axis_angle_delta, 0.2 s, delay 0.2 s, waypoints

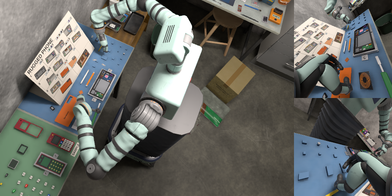R 427 -198 829, -11 1 -99, -62 78 8, 10, tips 15 23 91, 14 56 92, 5 37 62. L 374 195 863, -1 0 -100, -65 76 0, 14, tips 14 -21 91, 14 -58 92, 5 -36 62. Base. Camera 80 625 2297, -1 -40 -92, -91 -38 17

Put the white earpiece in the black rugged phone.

right position: 3.7 -3.4 0.0; rotation: -0.03 -0.18 -0.98 16.8; gripper: 1.0; thumb: 0.0 0.0 0.0; index: 0.0 -0.1 0.0; middle: 0.0 0.0 0.0
left position: 0.0 0.1 0.0; gripper: 1.4; thumb: 0.0 0.0 0.0; index: 0.0 0.0 0.0; middle: 0.0 0.0 -0.1
base: 0.0 0.0 0.0
